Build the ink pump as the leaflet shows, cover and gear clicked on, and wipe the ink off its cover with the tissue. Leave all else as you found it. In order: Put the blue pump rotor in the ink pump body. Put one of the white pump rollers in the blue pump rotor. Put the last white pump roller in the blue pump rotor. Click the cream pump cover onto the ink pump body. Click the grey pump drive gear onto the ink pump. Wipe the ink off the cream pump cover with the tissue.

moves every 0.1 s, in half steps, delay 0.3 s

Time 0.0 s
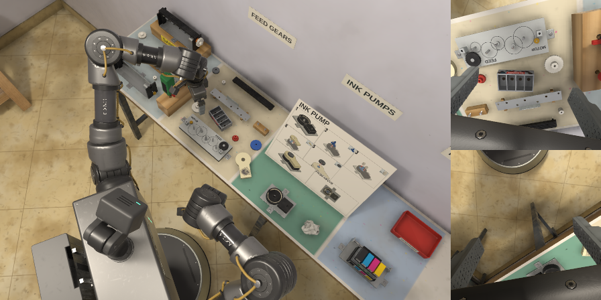C566 R494785319500600500462500592110e528700267 L478785431500600500461500592110e418697420

hold
R500496500 L500496500
R500484500e500486500 L500484500e500486500
R500470500e500468500 L500468500e500468500
R500454498e500454500 L500454498e500454500
R498444498e498448498 L500444498e500448496
R498444498e498450496 L500444498e500450496
R500450500e498452498 L500450500e500454498
R502456500e500456500 L500456500e500456500
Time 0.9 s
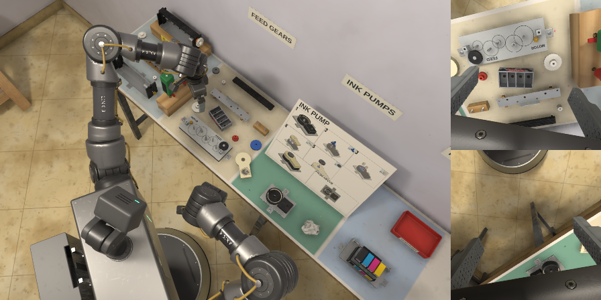C566 R494778319500600500462500592110e528692267 L478778431500600500461500592110e418689420

R502458500e500456500 L500458500e500456500
R500456500e500456500 L500456500e500456500
R500456500e500456500 L500456500e500456500
R498458500e500458502 L500456500e500456502
R500456498e500456500 L500456498e500456500
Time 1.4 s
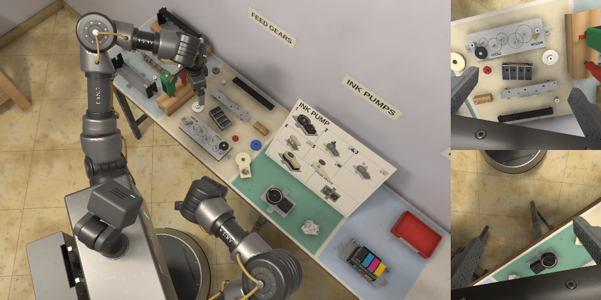C566 R494766319500600500462500592110e527681267 L478766431500600500461500592110e418678419

R500458498e502458502 L500458500e500458502
R500468500e504462506 L500468500e500462506
R500484500
hold
L500500500
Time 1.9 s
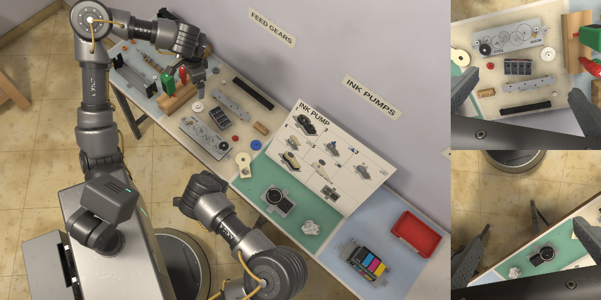C566 R494755319500600500462500592110e528671267 L478755431500600500461500592110e418668420

hold
hold
hold
B503500503
R500500500 B513500513
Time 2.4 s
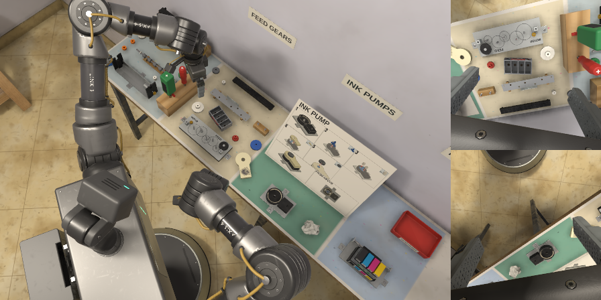C566 R494754319500600500462500592110e528670267 L478754431500600500461500592110e418667420

B527501527
L504504506 B541502542
R509504509 B552502551
B559503556
L502502504 B560503559
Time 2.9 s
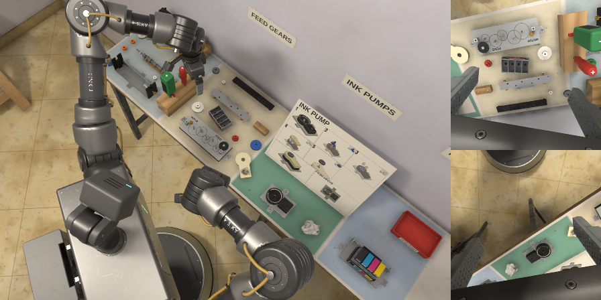C566 R498754324501600501457500590110e538670279 L476753436500600500456500590110e417667424

B556503556
B548502547
B537501536
B522501522
L500496494
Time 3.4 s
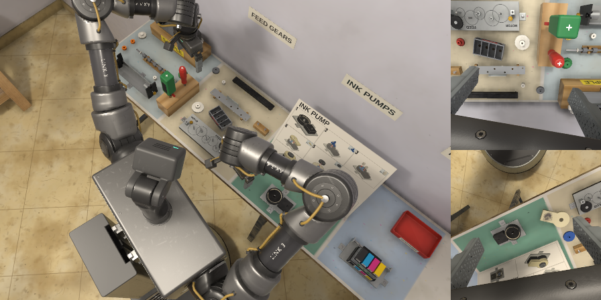C566 R515755355500600500439500579110e562670316 L471755459500600500439500579110e415667433

R497496490
L497494490
hold
hold
hold
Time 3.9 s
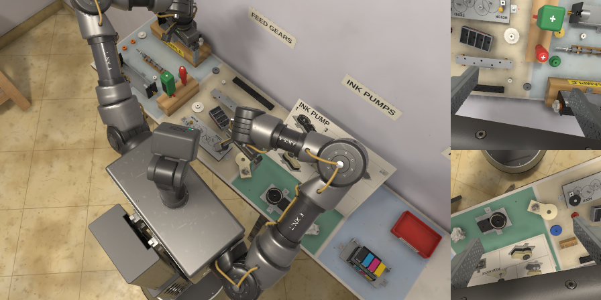C566 R518754362500600500435500576110e566670324 L468754464500600500435500576110e414667435

hold
hold
hold
hold
Le507486489
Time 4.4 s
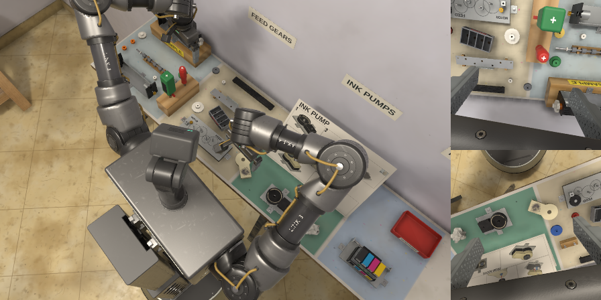C566 R518754363500600500435500576110e566670324 L469755464500600500435500576110e414667435

Le513476481
R510504497500502500500 L492506501500502500460e510474477
R533512482500506500500 L468518500500504500460e489490485
R560522466500510500500 L442534504500508500460e460508497
R583530456500514500500 L418550508500512500460
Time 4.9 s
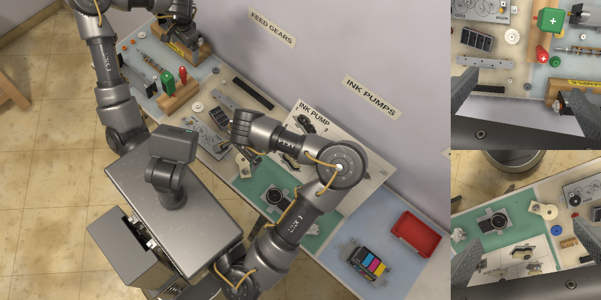C566 R518754362500600500435500576110e566670323 L468755464500600500435500576110e416663432

R597536451500516500500 L406558510500514500464
R599538447500518500500 L403562511500514500500
R600540443500518500500e571528421 L400562509500514500500
R598538439500518500500e556512414 L400560507502514500500
R596536437500518500500e550512410 L400560507502514502500
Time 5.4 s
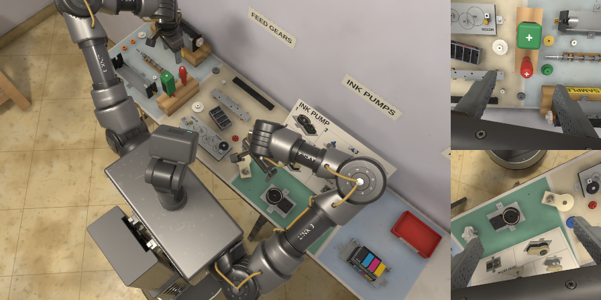C566 R536761353500600500443500582110e583676311 L451765466500600500442501581056e401670433

R596534435500520498500 L398560507502514502500
R594536433500520498500 L400562509500514502500
R594536431500518500500 L401562511500514502500e449532485
R589536430500518500500e531526402 L402562509500514502500e459526487
R587534424500518500500e521518400 L402560509502514502500e463526484
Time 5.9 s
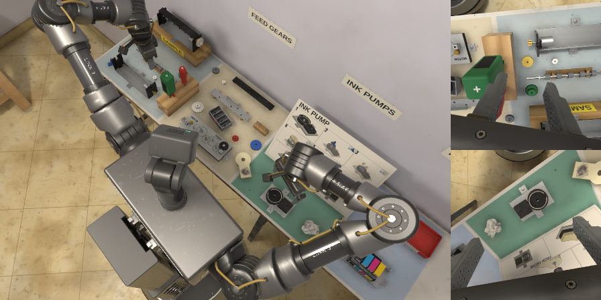C566 R559770339500600501457499590110e597683290 L427780467501600500452500588046e384681431

R583530418500520498500e517524397 L402562507502514500500e467524488
R578530412500520498500e517538391 L400566507500516500500
R570528411500520498500e511542391 L402564507500516502500
R564526407500520498500e502542390 L404564507500516502500
R554522406500518500500e495542392 L404566507502516502500
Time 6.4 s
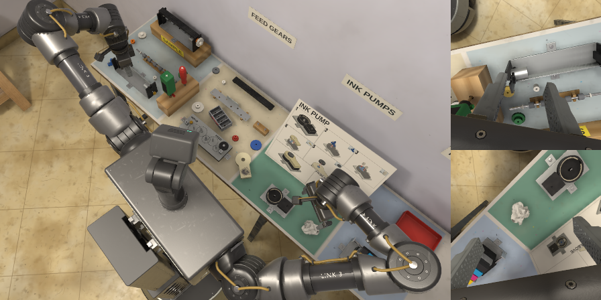C566 R581779320500600501472499596110e604690264 L403796469501600500463500593046e375688429

R537516419498514500500 L408568504502516500500
R520510440498510500500 L414564502502516500500
R508504469 L432556501500516500500
L455542509500514502500
L476522534500514502500
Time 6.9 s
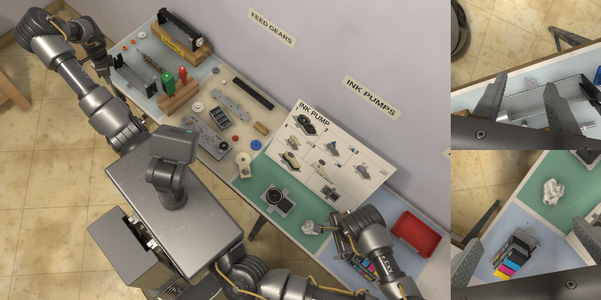C566 R594784299499600501486499599110e603700240 L380812470500600500477500597046e371696430

L492506565500518500500
L498498592500524500500
L499500600500528500500
L498500590500528502500
L499500578502526502500
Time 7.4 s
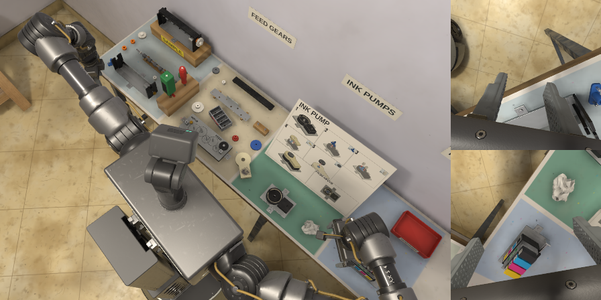C566 R595785297500600500487500599110e603700239 L372819479500600500491500600046e372705435

L503498568502524500500
L504500556502522500500
L505502546500520500500
L505504540500520500500
L507504540500520500500
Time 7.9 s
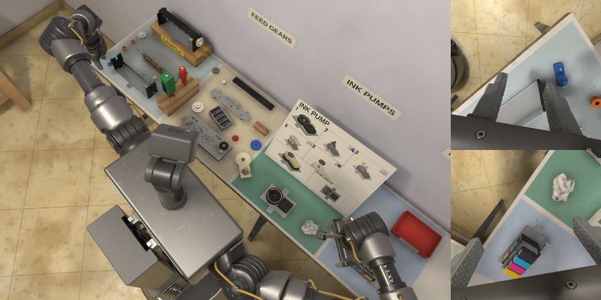C566 R595785297500600500487500599110e603700239 L371819499500600500513500599046e379719444

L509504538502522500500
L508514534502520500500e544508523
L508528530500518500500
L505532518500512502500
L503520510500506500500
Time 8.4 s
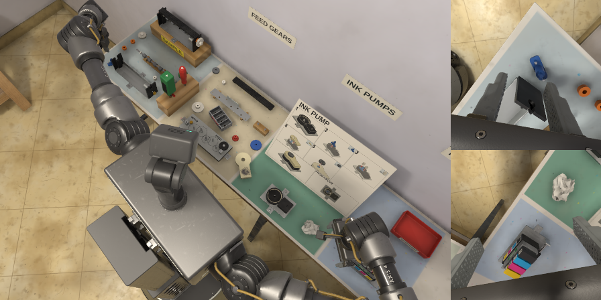C566 R595785297500600500487500599110e603700239 L373820509500600500530499595046e390722451

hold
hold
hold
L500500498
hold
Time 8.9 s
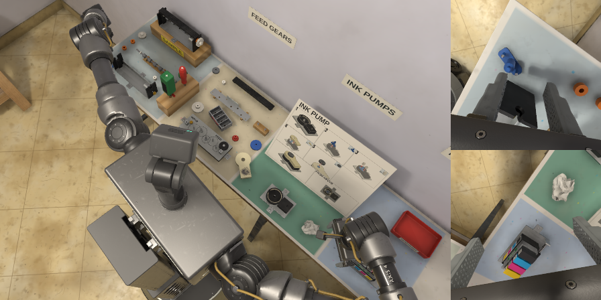C566 R595785297500600500487500599110e603700239 L373825512500600500537500593046e394726453

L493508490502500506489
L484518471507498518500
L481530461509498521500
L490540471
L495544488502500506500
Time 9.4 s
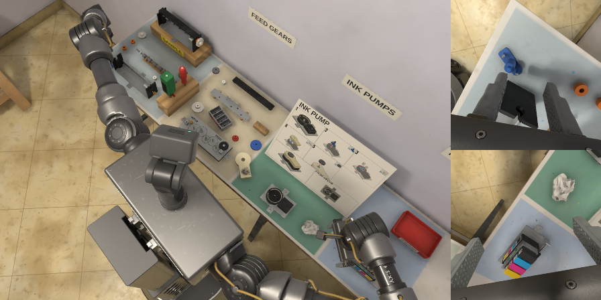C566 R595785297500600500487500599110e603700239 L373826511498600501537500593044e392724452

L498540498
L500526502
hold
hold
hold
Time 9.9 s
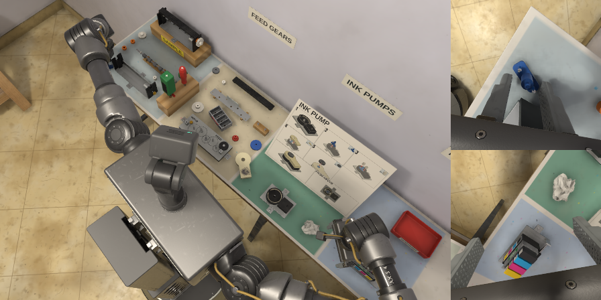C566 R595785297500600500487500599110e603700239 L371835506489599505536500593035e391727452

L500500500500500500476
hold
hold
hold
L500498498
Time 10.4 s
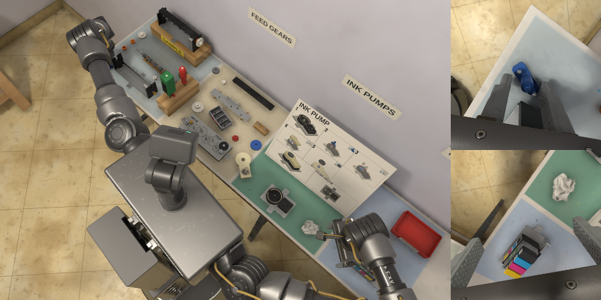C566 R595785297500600500487500599110e603700239 L371836506489599505536499593034e392727452

L500498498500500500495
hold
hold
hold
hold
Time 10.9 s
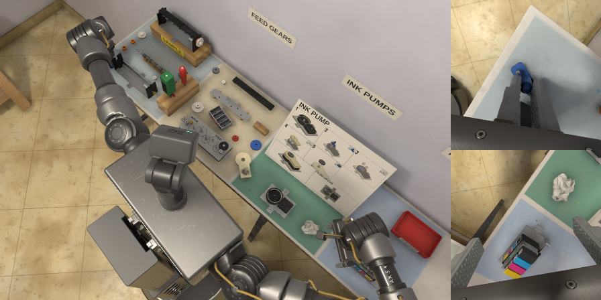C566 R595785297500600500487500599110e603700239 L371836506489599505536500593014e391727452

L500468500
L500436500
L502414494498498496500
L499412484495496492500e479436481
L498416478495492486500
L500436464492488476500
R500500500 L505458450490482467500
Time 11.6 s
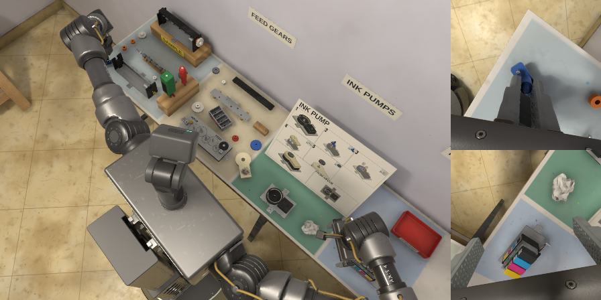C566 R595785297500600500487500599110e603700239 L371824506491599504536500593014e387717449

L514474441487480459500
L544486441487478455500
L579496447489480457500
L614502468492486468500
L636502491497494484500
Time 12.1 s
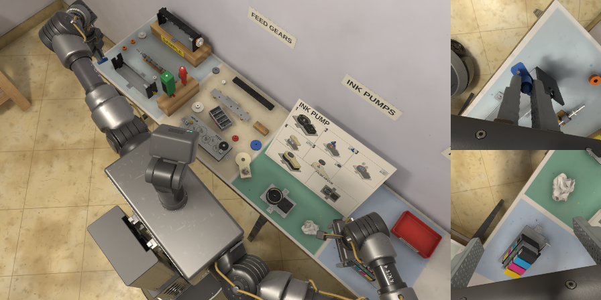C566 R595785297500600500487500599110e603700239 L373812495515599497523499597014e375709439

L643502510500500496500
L639500517500504502500
L616498518500506504500e522550529
L593498514500506504500e516572525
L579496513502506504500e513608521
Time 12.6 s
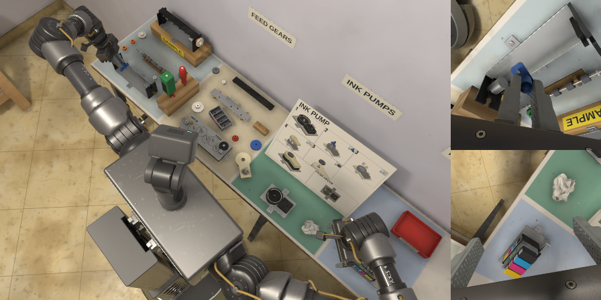C566 R595785297500600500487500599110e603700239 L402812491533594495515500599014e374713439

L567494507502506504500e519624521
L552494504500508504500e530596522
L540496501498508504500e534550522
L544492505500508504500e533516520
L544488505502508504500e532502522
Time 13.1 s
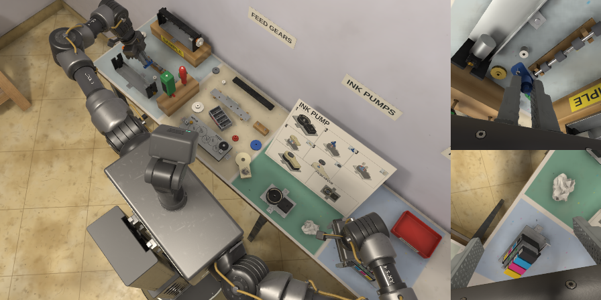C566 R595784297500600500487500599110e603700239 L423811494529595495520499598014e379735444

L544490505502508504500e532494522
L540492505500508502500e531492518
L546492505500510504500e538488521
L552490504502512504500e542484525
L561484506502516506500e550478523
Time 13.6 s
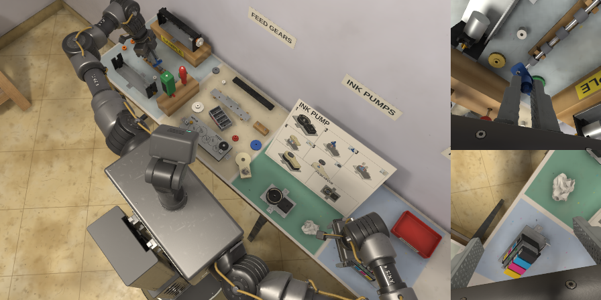C566 R595785297500600500487500599110e603700239 L433810495525596493527500596014e387736449

L563482506502518506500e556476526
L575478507505522508500e568472529
Re498498500 L597468505507534512500e599456533
L618458498509546513500e622440530
L627454483509552515500e624430524
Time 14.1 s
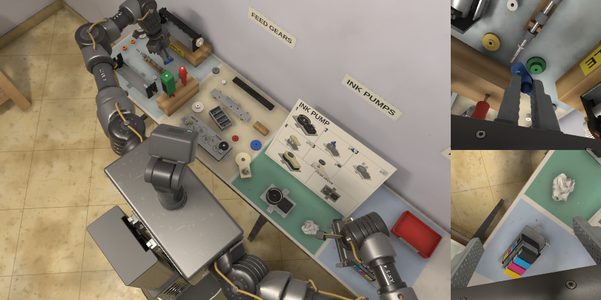C566 R595785297500600500487500599110e603700239 L447807497521598492539500592014e399732455

L624460461511550513500e607428511
L616472438511544511500e586430500
L605484417509538507500e574440495
L595494399506534506500e566456493
L589500390506530504500
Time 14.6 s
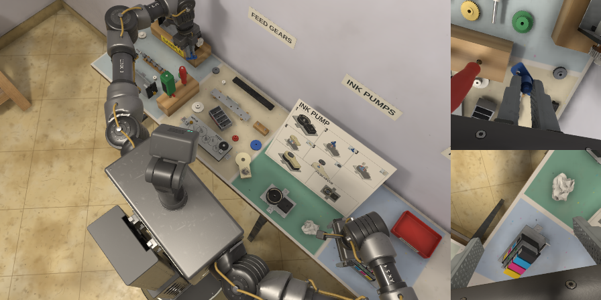C566 R595785297500600500487500599110e603700239 L476797493506600494571500571014e426715460

L582506386506526504500
L578508382504522504500
L574512379504520502500e581478484
L568514375502518502500e585476480
L564514375502516502500e591484476
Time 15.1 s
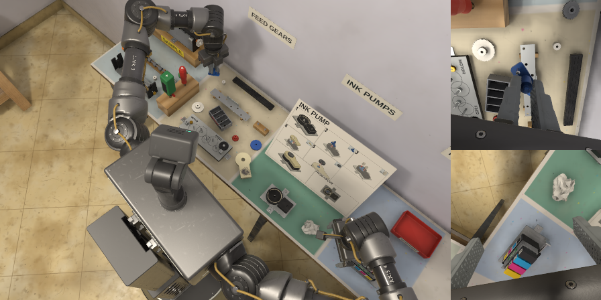C566 R595785297500600500487500599110e603700239 L498797468501600500587499550014e442709459

L562518374502514502500e596500473
L564518373502514500500e604504465
L562518374502514500500
L563518371504516500500
L561518372504514502500
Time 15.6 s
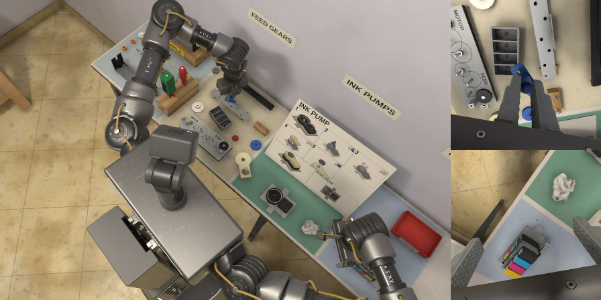C566 R595784297500600500487500599110e603700239 L515800438499600503593500537014e466706453

L561518372502514502500
L561518372502514502500e611512416
L562518374504514500500e608510402
L564518373504514500500e601510395
L561518372504514500500e592500383
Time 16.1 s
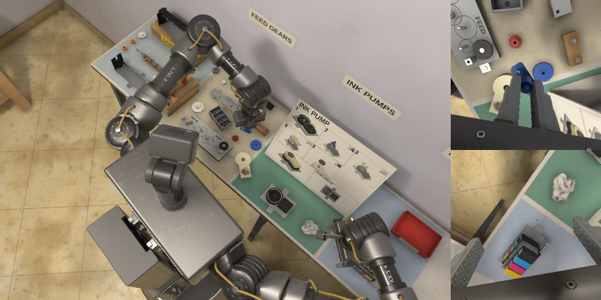C566 R595785297500600500487500599110e603700239 L530805407498600507597500525014e494709437

L561518372502516500500e583496372
L561520372504516500500e573504371
L560524378504514500500e562518374
L556536386504512500500
L548548407502510498500
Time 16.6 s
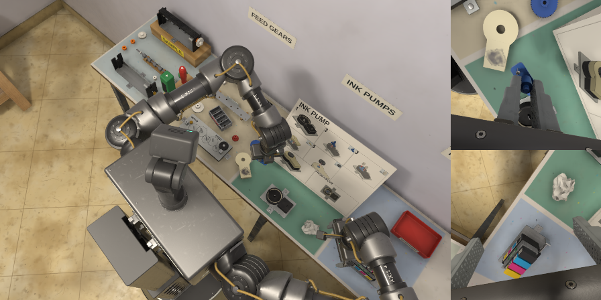C566 R595785297500600500487500599110e603700239 L546810375499599510599500513014e517710407

L530556438500508498500e524576444
L514548473500504498500e511580483
L502530496e502558506
hold
hold
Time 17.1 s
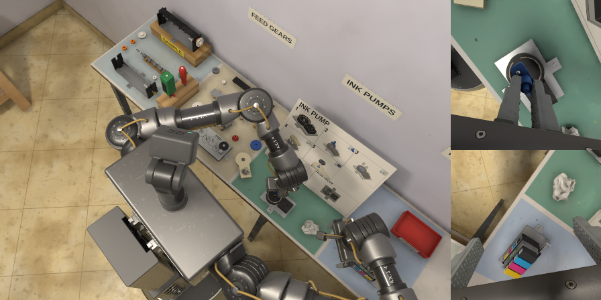C566 R595785296500600500487500599110e603700239 L557820352500599512600500504014e526724387

L500498498
L500500498
L498504500
L496508500
L496514500
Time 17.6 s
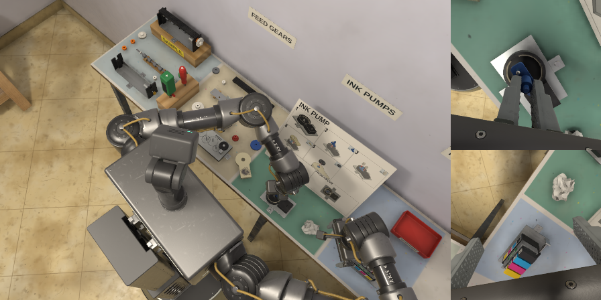C566 R595784297500600500487500599110e603700239 L558822352500599512600499504014e526727388

L498518500
L500522500e502526500
L500522500e500532502
L500522500
L500522502
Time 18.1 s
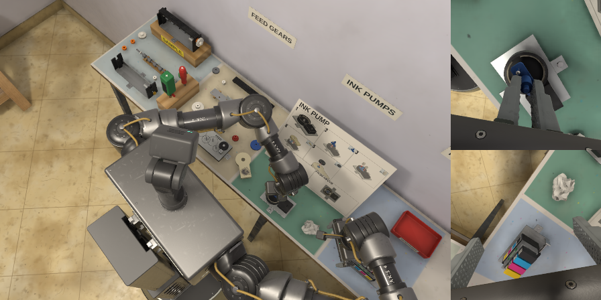C566 R595785297500600500487500599110e603700239 L557825352500599512600500504014e526730388

L500522502
L500522500e498524500
L498514498e502520496
Le500510500
L498502500
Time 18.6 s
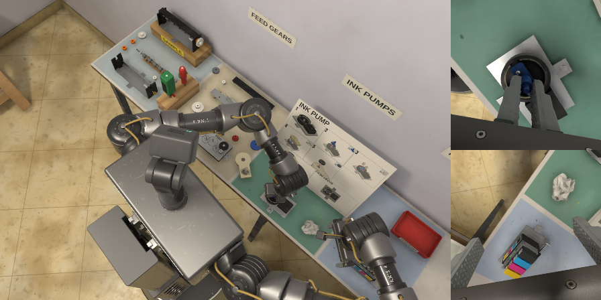C566 R595785297500600500487500599110e603700239 L557831353500599512600500504014e525736388

hold
hold
L498502500500500500512
hold
hold
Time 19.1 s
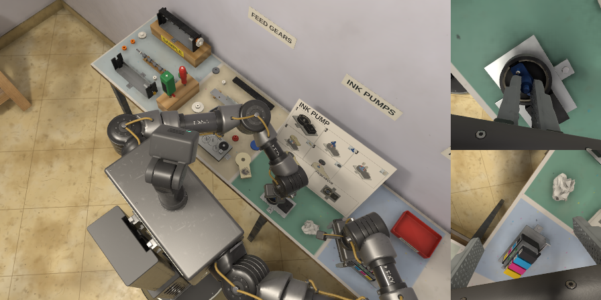C566 R595785297500600500487500599110e603700239 L557832353500599512600499504014e525737388

hold
L500488500
L498456502e504460504
Re500500500 L493426513500500500516e499420514
L478410536500502500500e489394539
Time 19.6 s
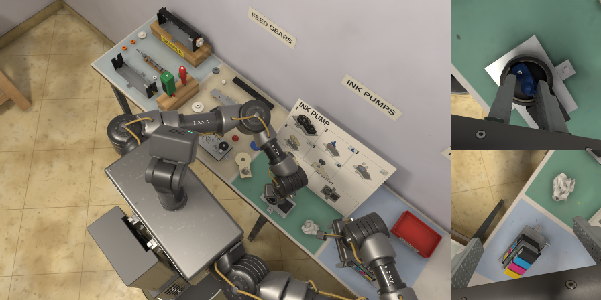C566 R595785297500600500487500599110e603700239 L557832352500599512600499504026e525737388

L460414561498504500500e475402568
L447426580498504500500e462408585
L442438590498506502500e452420591
L440446594498506502500e444434594
L440450592498506502500e437448599
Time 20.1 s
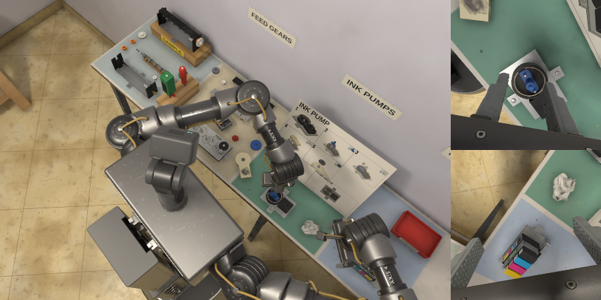C566 R595785297500600500487500599110e603700239 L551813362501599512600499502042e521716399

L440452594498504500500e430456595
L438454596498504502500e422456592
L438456596498506502500
L439456598498508502500
L441460600498508500500
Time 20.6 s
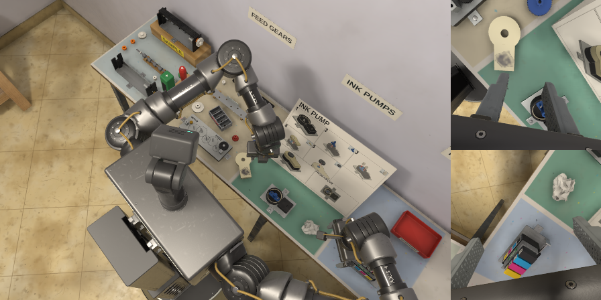C566 R595785297500600500487500599110e603700239 L536801385501599510600499497042e505702422

L441466600498508500500
L441470600498510500500e396480565
L441472604498510502500e392480560
L443474606498512502500e391486552
L445478606498512500500
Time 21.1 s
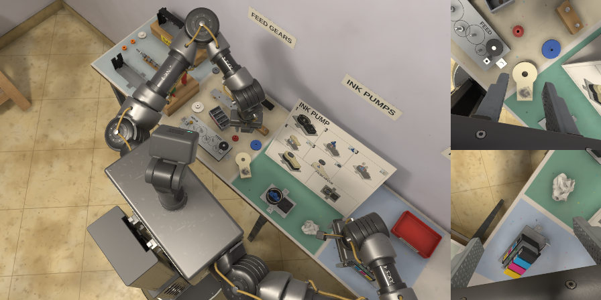C566 R595785297500600500487500599110e603700239 L521791409502600508600499490042e481696441

L445484606500512500500
L445486608500512500500
L445490608500514502500
L445490610500516502500e411508520
L447494608498516500500e421508513
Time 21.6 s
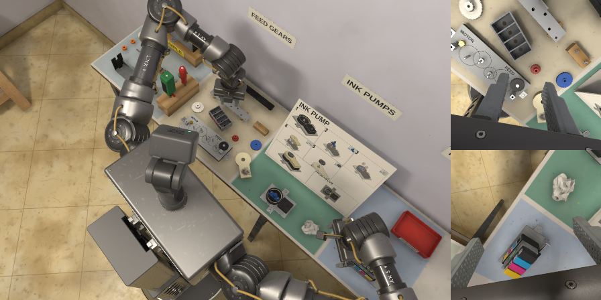C566 R595785297500600500487500599110e603700239 L507786435502600506598499480042e454695452

L447496610500516500500e429512511
L445502608500518500500e438514508
L441504608500520502500
L439506606500520502500
L435510603500520502500
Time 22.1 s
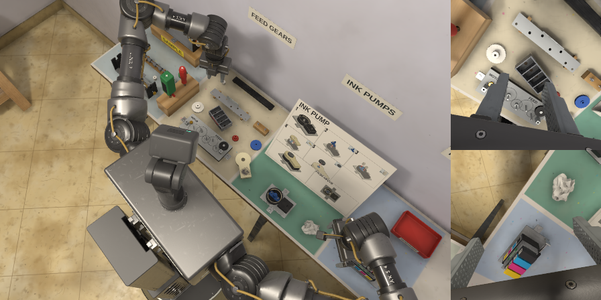C566 R595785297500600500487500599110e603700239 L494785462502600505594499467042e434698456

L430516595500522500500
L422522590500524500500
L415530578500524502500
L408538566500526502500
L403548549498528502500e446542502
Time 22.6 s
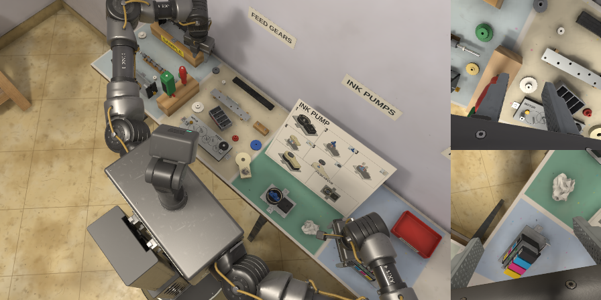C566 R595785297500600500487500599110e603700239 L477788486502600503587499451042e423703457

L400554529500530502500e436548498
L396562509500528502500e421550491
L397566493500528502500e415554486
L399568485500528502500e417556482
L403570485500526502500e424556479
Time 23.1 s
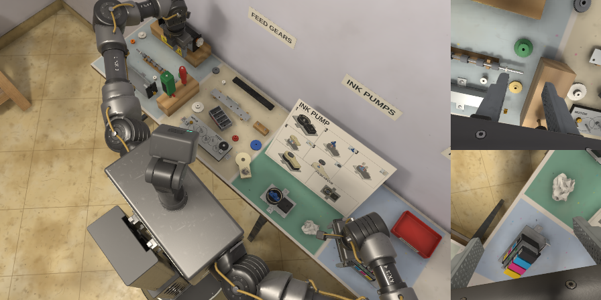C566 R595785297500600500487500599110e603700239 L453800496501600501573500432042e409713457

L411576484500524502500e434554478
L425576487500520500500e450546479
L449570491500514500500e473536488
L474552496e492526495
L490526499e496516500
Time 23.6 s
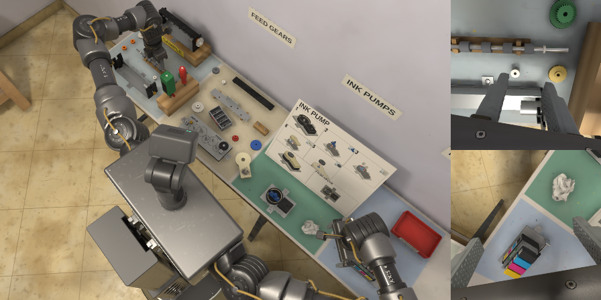C566 R595785297500600500487500599110e603700239 L431818493500600501557500418042e391726452

L498508500500500500500
hold
hold
L498522498
L496546498500500500490
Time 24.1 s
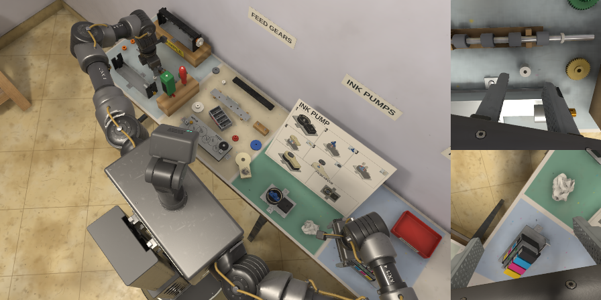C566 R595785297500600500487500599110e603700239 L427825492500600500555500416042e390730451

L496556498
L500550500
L500538500
L500526498
L500512498
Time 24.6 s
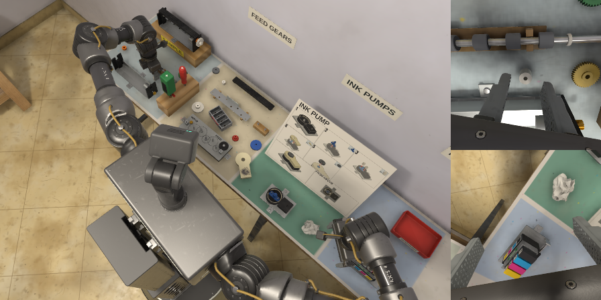C566 R595785297500600500487500599110e603700239 L427835492500600500555500416032e393732452

hold
hold
L500500500500500500478
hold
hold
hold
